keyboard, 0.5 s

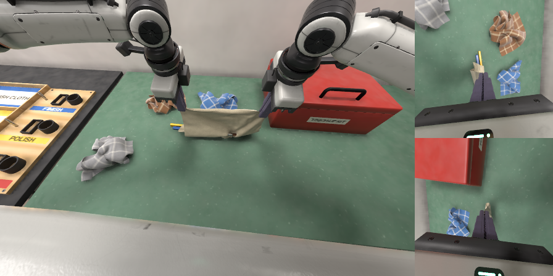R 176 323 329, 3 96 29, -11 29 -95, 2. L -84 325 359, 3 96 28, 11 -28 95, 2. Base. Head 6 54. Camera 1268, 0 81 58, 100 0 0

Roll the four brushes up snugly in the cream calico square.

R> a4 f34 s40 k7 j1 x2 L> a5 f35 s41 k7 j1 x2
